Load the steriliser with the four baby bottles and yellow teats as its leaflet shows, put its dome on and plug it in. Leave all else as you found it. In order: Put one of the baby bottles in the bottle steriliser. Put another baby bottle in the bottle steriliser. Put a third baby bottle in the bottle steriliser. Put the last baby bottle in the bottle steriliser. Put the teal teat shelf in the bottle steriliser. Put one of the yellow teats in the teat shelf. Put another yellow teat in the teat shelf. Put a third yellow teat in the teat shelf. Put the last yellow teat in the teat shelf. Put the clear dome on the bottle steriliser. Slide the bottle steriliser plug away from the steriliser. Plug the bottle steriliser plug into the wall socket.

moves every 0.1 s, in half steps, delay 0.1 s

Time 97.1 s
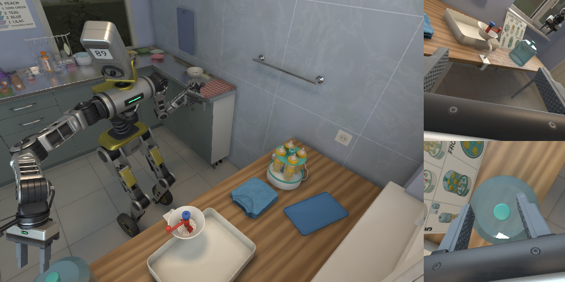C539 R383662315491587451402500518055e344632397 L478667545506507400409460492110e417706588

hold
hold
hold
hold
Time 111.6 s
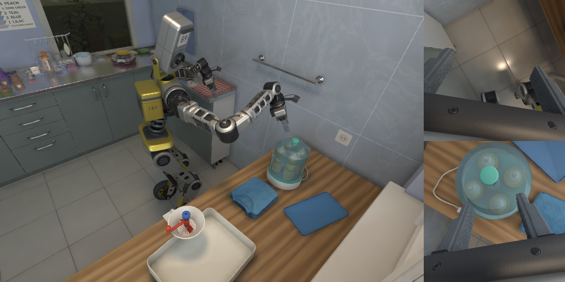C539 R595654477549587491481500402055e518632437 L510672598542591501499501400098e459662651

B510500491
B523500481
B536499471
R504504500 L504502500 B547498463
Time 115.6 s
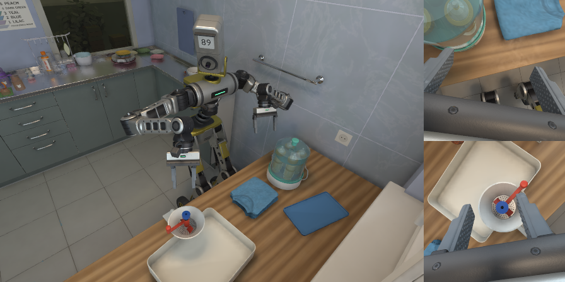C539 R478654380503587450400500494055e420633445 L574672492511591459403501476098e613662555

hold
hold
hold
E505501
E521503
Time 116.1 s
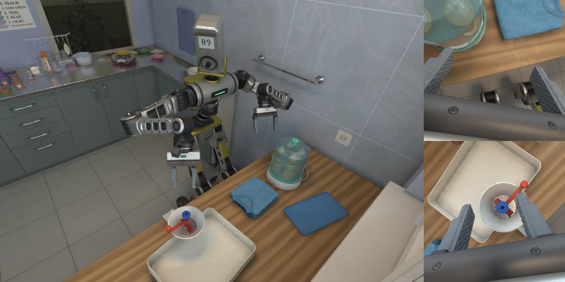C539 R478654380503587450400500494055e421633444 L574672492511591459403501476098e613662555

E547508
E577513
E606519
E631523
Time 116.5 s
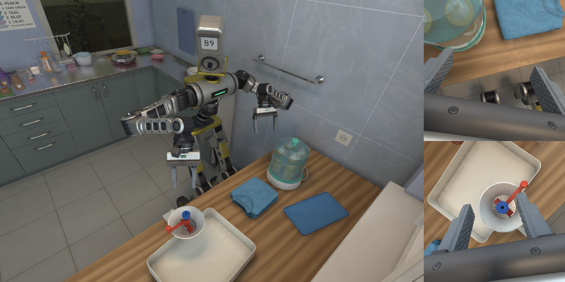C539 R478654380503587450400500494055e421633444 L574672492511591459403501476098e613662555

E650526
E663528
E667529
E663528
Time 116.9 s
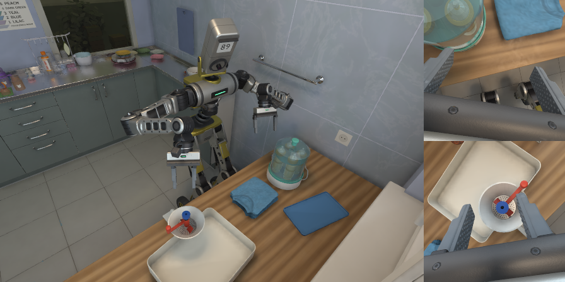C539 R478654380503587450400500494055e421633444 L574672492511591459403501476098e613662555

E652526
E633523
E608519
E578514
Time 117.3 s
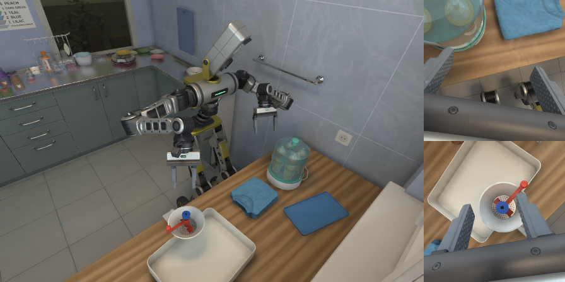C539 R478654380503587450400500494055e421633444 L574672492511591459403501476098e613662555

E546508
hold
hold
hold
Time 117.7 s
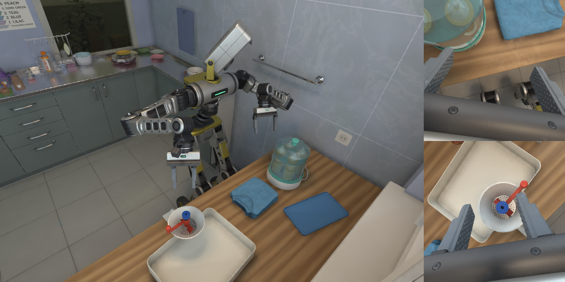C539 R478654380503587450400500494055e421633444 L574672492511591459403501476098e613662555

hold
hold
hold
L511518509502496502495e509496523
L522540518504492502488e518492548
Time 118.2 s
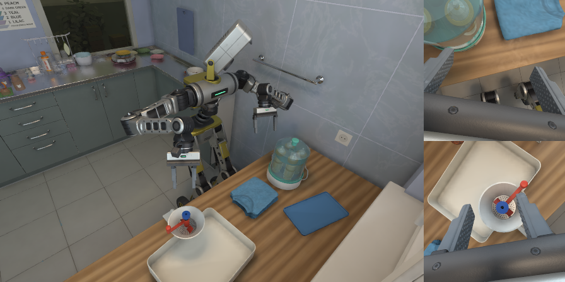C539 R478654380503587450400500494055e421633444 L575674492511591460403500475093e614662557

L538564530506486503500e521490574
L547582537509482505492e514502585
L553592540509478505500e504516588
L553594542509478505492
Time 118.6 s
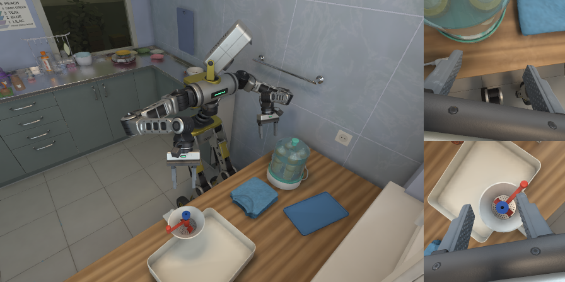C539 R478654380503587450400500494055e421633444 L583687498512593465406499465078e617661569

L553592542511478505500
L553592542511480505492
L553594542511480505500
L551592542509480505493
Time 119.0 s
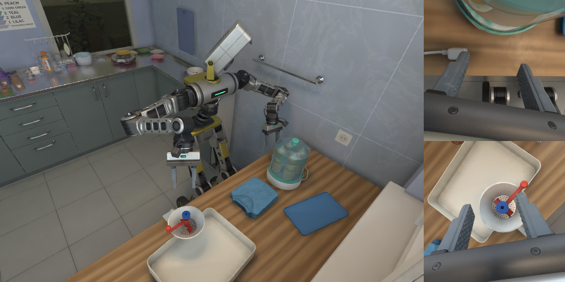C539 R478654380503587450400500494055e421633444 L594708507514596475413499450062e615665585

L547586539509480505500
L542576535508482503500
L531554525506486503500
L518532514
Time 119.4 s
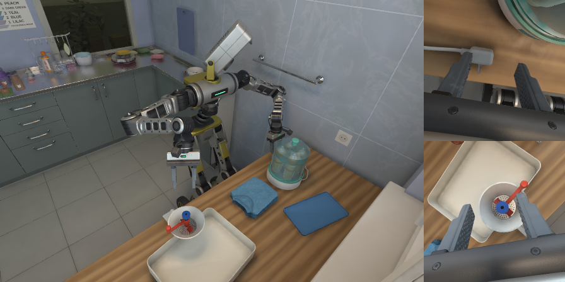C539 R478654380503587450400500494055e421633444 L604726516513598483422500438055e613667595

L509514507
L502504504500498500497
L500500500500498500497
hold
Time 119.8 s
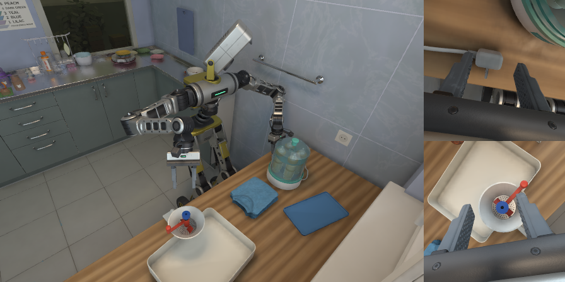C539 R478654380503587450400500494055e421633444 L606728517513598484423500437052e613667596

hold
hold
L499516508
L498532516500498498500
L498540514
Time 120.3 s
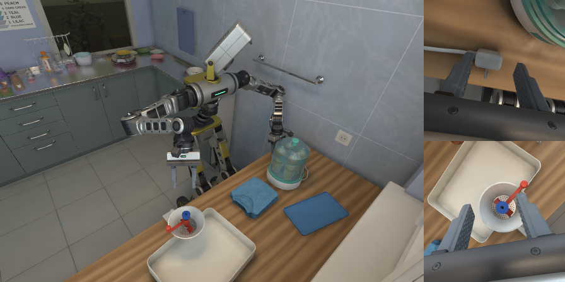C539 R478654380503587450400500494055e421633444 L605730518513598484423500437052e612667597

L498534504500498500500
L500526500
L500516500
hold
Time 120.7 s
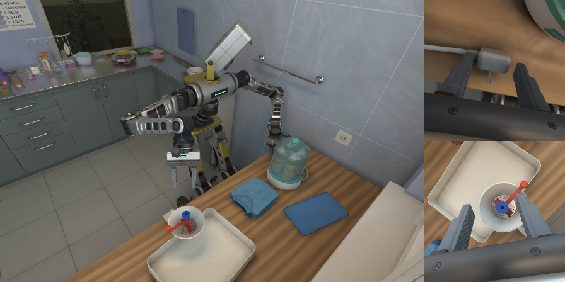C539 R478654380503587450400500494055e421633444 L605737519514598484424500435052e611669597

hold
L500500500500500500460
L500500500500500500460
L500500500500500500460
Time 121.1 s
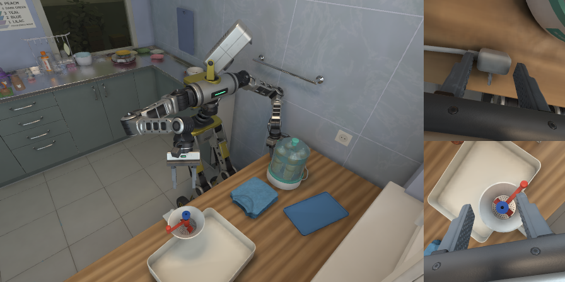C539 R478654380503587450400500494055e421633444 L605737519514598484424500436039e611669597

hold
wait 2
L512486501
L526474501
L546478501
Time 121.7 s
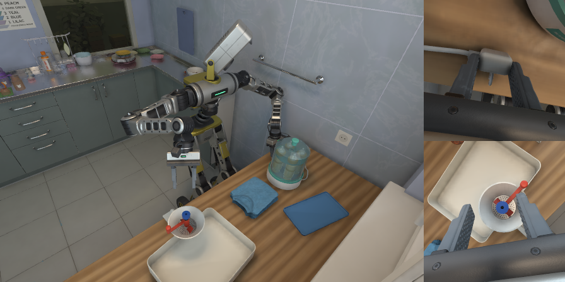C539 R478654380503587450400500494055e421633444 L606736519514598484424500435039e611669597

L560490499
L566498500
L568500500500502500500
L566502500
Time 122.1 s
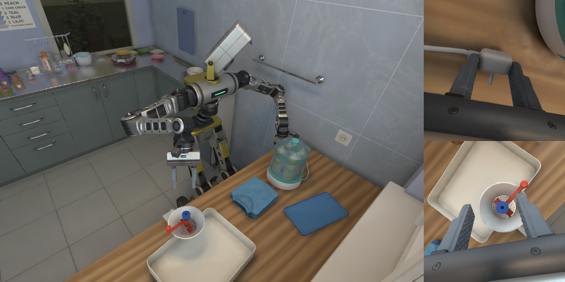C539 R478654380503587450400500494055e421633444 L618734519513598484424500436039e612666598

L561506501
L540516501
L520524500500500498517
L506518501
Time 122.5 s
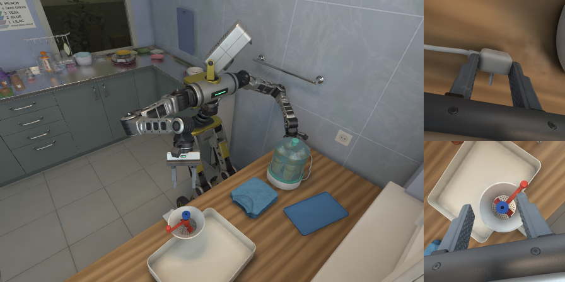C539 R478654380503587450400500494055e421633444 L630736519513598484423500436040e613666597

hold
hold
hold
hold
L500480500504500504500
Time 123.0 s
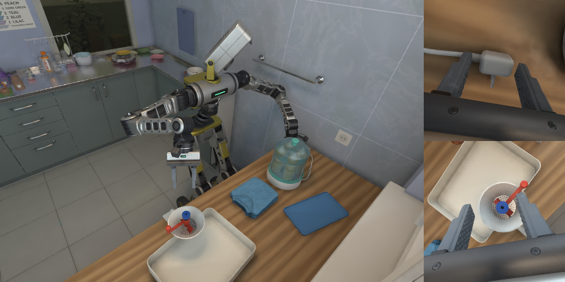C539 R478654380503587450400500494055e421633444 L631738519514598484423501436056e613666597

L500462498507500507500
L502460498514498513500
L500470498522498518500
L500478498525498521500
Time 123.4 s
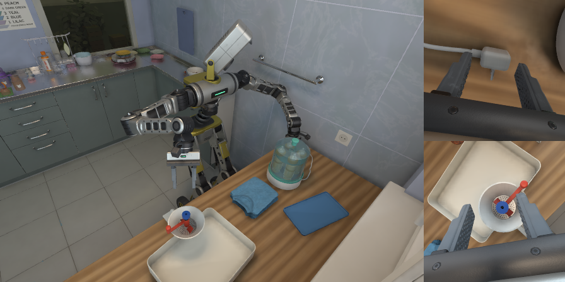C539 R478654380503587450400500494055e421633444 L631731519507599492424500436056e614665592

L500486498525498523500
L500492498527498523500
L500496498527498523497
L500498498527498521500
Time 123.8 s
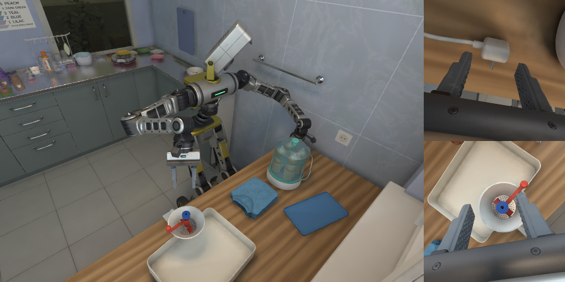C539 R478654380503587450400500494055e421633444 L631728518490599511424500435053e615666579

L500498500525498521500
L500498498525498521500
L500498498522498520500
L500498498518500514500
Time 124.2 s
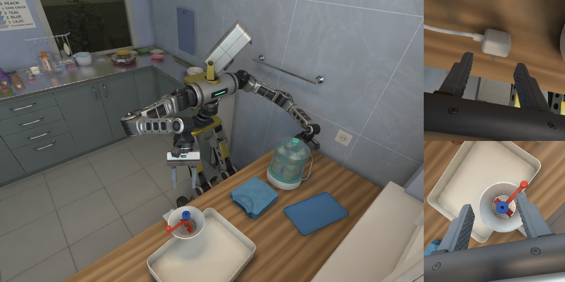C539 R478654380503587450400500494055e421633444 L631728518476593526425500434053e614666569

L500500500511500511500
L500500500507500505500
L500500500
hold
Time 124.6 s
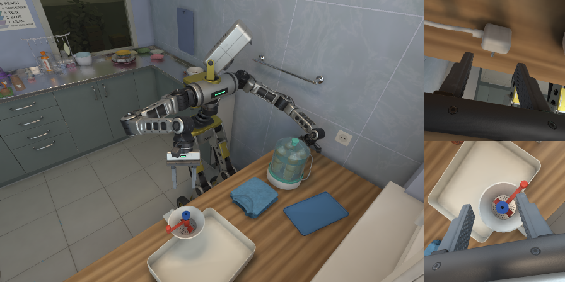C539 R478654380503587450400500494055e421633444 L631728518468588535426500433053e613666560

hold
L498520502500502498500
L498538502
L498542502
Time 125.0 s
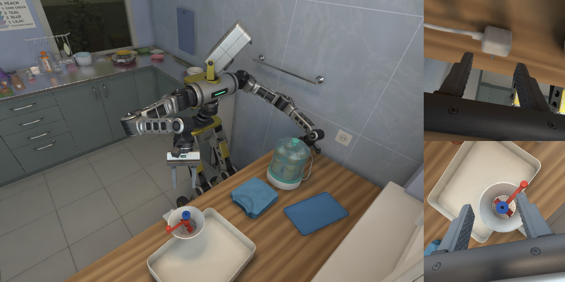C539 R478654380503587450400500494055e421633444 L630730518469588536425500434053e613667560

L500538500
L500528500
L500516500
hold
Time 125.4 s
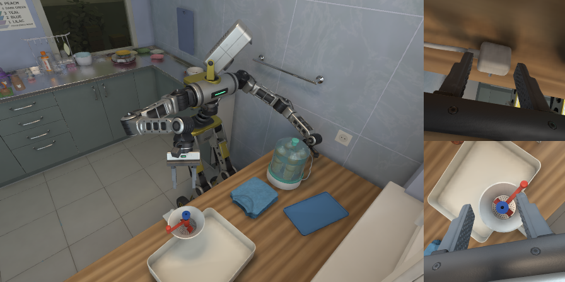C539 R478654380503587450400500494055e421633444 L630737518469588536425500434053e611669558

L500502500
L500500500498500500460
L500500500498500500460
L500500500500500500460
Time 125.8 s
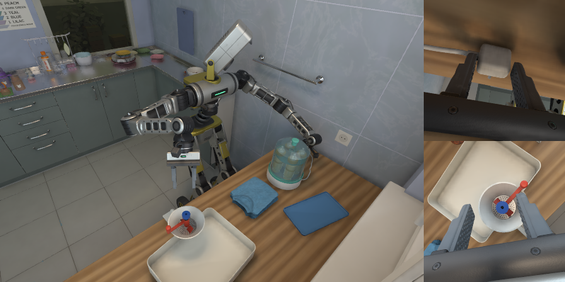C539 R478654380503587450400500494055e421633444 L630738518469589535425500434039e611670558

L500500500500500500490
L500500500500500500490
L500500500500500500490
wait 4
L504486496494504501500
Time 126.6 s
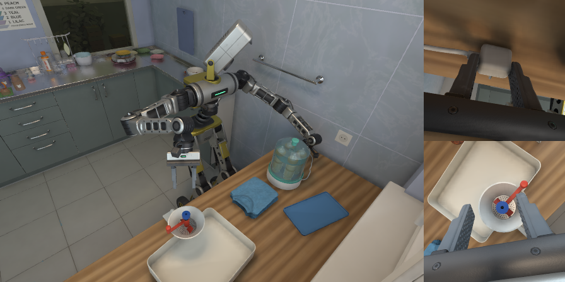C539 R478654380503587450400500494055e421633444 L630738518469588535425500434039e611670558

L507474491486510502500
L513472488476514503500
L516476484470516503500
L516482482466518504500
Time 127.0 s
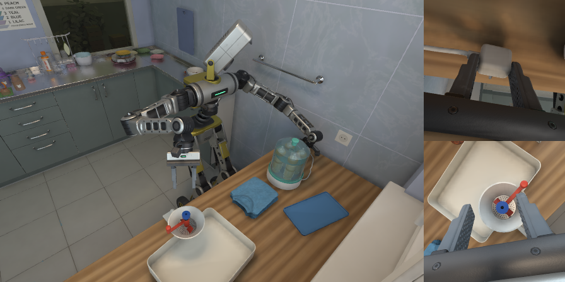C539 R478654380503587450400500494055e421633444 L632733516470592526420491441039e613668564

L514484482466520504500
L514488482468520504500
L516488482468518502500
L516488482466518500500
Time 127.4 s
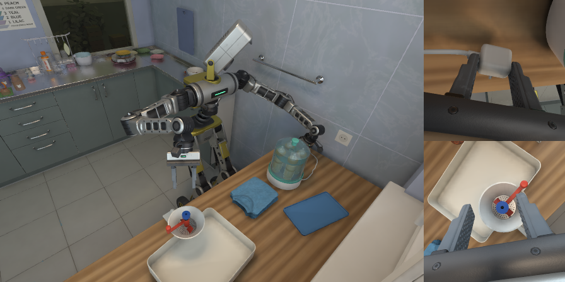C539 R478654380503587450400500494055e421633444 L635730512470595507413476457039e615667570

L518488482466518498500
L516490480467518496500
L516490480467518494500
L518488482467516492500
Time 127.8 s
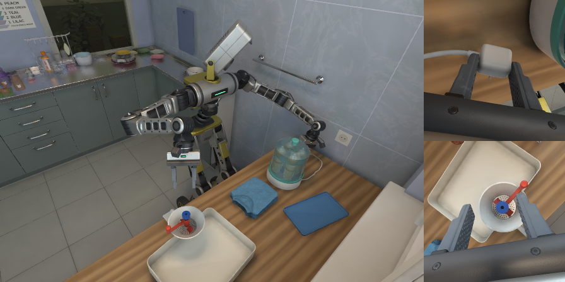C539 R478654380503587450400500494055e421633444 L639728508472595488408470476039e615667576

L516490482467516492500
L516490482467516492500
L516490482467516490500
L518488484466514488500
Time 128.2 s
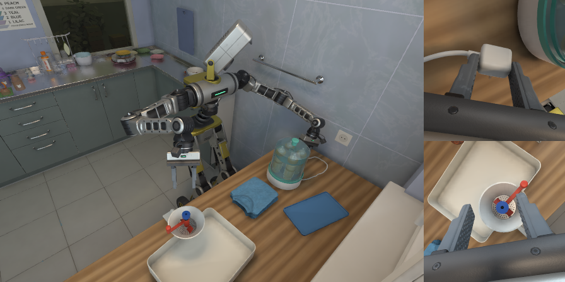C539 R478654380503587450400500494055e421633444 L642726505474592470405471492039e615667580

L518488484468512484500
L520488486468512482500
L518488486468512482500
L518488486468512484500
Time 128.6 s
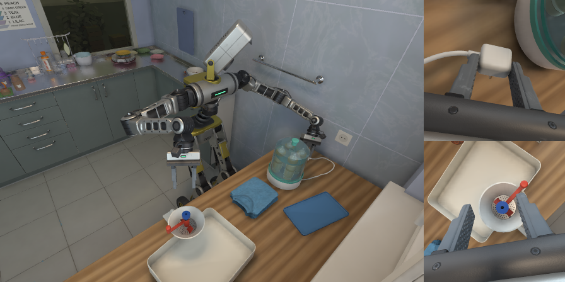C539 R478654380503587450400500494055e421633444 L647723501482584448402484509039e613669587

L519488488470510481500
L519486488471508477500
L519486490473504475500
L521486491473502473500
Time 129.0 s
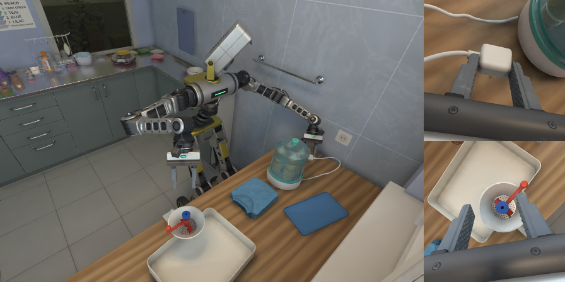C539 R478654380503587450400500494055e421633444 L651720498490573432402502518039e611671592

L521486493473504473500
L521486493475504473500
L521486493476500471500
L522486495478498468500
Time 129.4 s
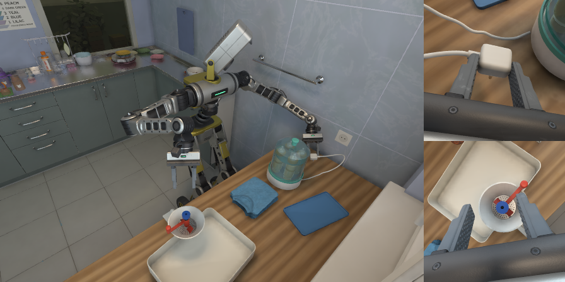C539 R478654380503587450400500494055e421633444 L655717497502559420405525517039e609674597

L524486497480494468500
L524486499482492468500
L524486501484492468500
L524484501484492466500
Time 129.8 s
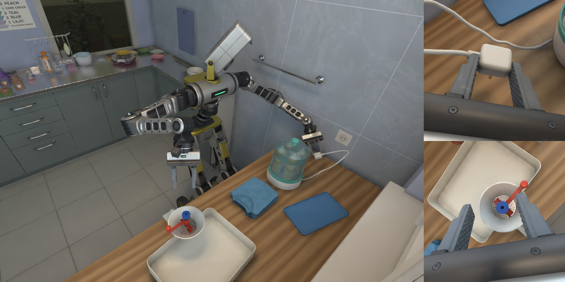C539 R478654380503587450400500494055e421633444 L660715497516547413412546509039e606677599

L525484503486490465500
L523486505490486467500
L525486507494484466500
L525484507496482466500
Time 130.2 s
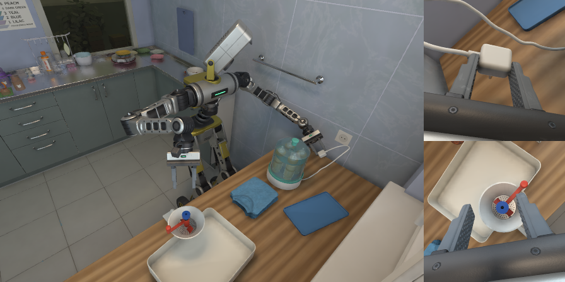C539 R478654380503587450400500494055e421633444 L666711497535531412428570495039e601682601

L525484509496482468500
L525484509496482468500e513478507
L523486509500480470500e533452506
L526482513502478470500e534450502
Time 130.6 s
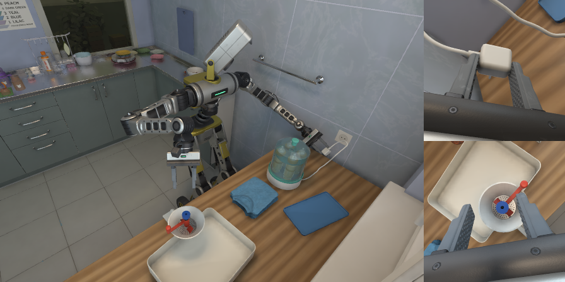C539 R478654380503587450400500494055e421633444 L671709499551520417446583487039e602681602

L531488521509472471500e522468497
L529488521511474471500
L526486517509476473500
L526486517511474477500
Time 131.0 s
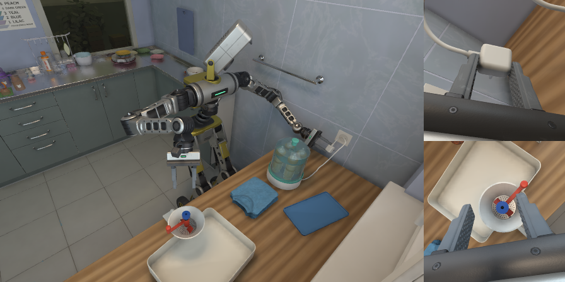C539 R478654380503587450400500494055e421632444 L677705503570510429470594483039e606675601

L524488515514472478500
R500500500 L524488515516472480500e508500479
L524488517518472482500
L522486518518474484500
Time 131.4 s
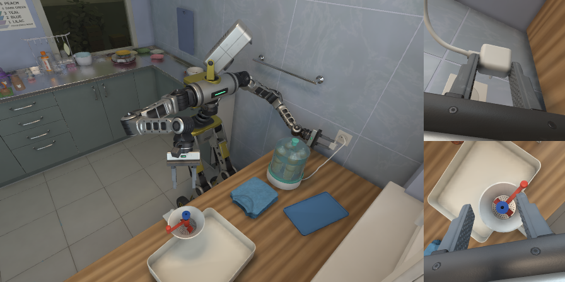C539 R478654380503587450400500494055e421633444 L682703506582505443486598488039e607676598

L518490514516476484500
L515492510511482489500
L509496507507488493500
L504496504
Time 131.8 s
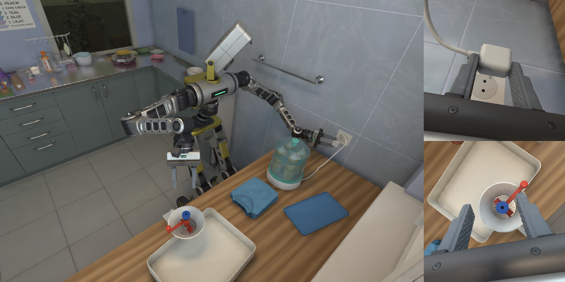C539 R479654380503587450400500494055e421633444 L686701509591501459499600499039e608677593

hold
hold
hold
L511500509
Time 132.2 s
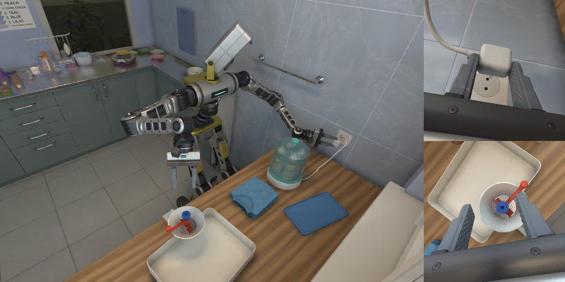C539 R479654380503587450400500494055e421633444 L686701509592500461500600500039e608677593

L524500517
L531500523
L531500523
L529500523
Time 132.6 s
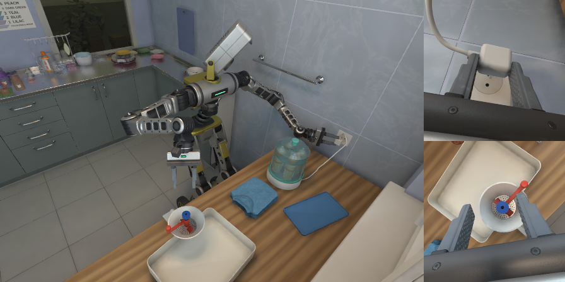C539 R479654380503587450400500494055e421633444 L692701514592500460500600500039e608676594

L526500519
L522500516
L518500516
L516498514
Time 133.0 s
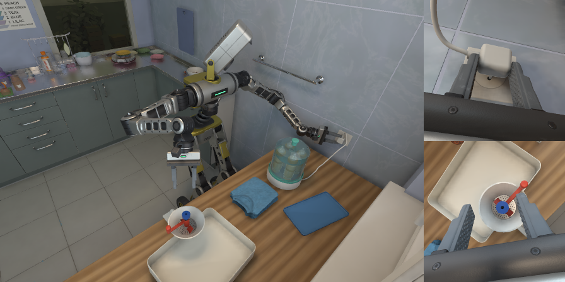C539 R478654380503587450400500494055e421632444 L696701517592500460500600500039e609675595

L520500518
L522500516
L524500519500494500500
L522500518
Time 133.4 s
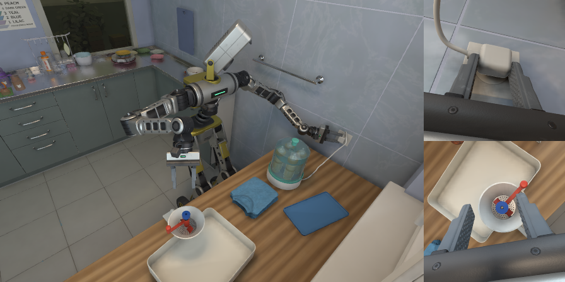C539 R478654380503587450400500494055e421632444 L698701519591500459500600500039e609674595

L527500521498492500500
L529500525
L533500526500490500500
R506498501 L534500528
